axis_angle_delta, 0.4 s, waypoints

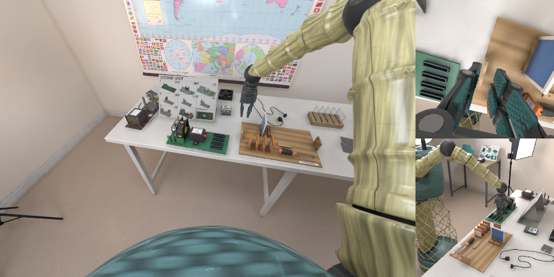R 870 -266 180, 0 0 -100, -26 -97 0, 23. Camera 131 -5 731, 70 -4 -72, -5 -100 0

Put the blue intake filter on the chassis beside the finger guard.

position: 0.5 -14.0 -0.7; gripper: 2.3
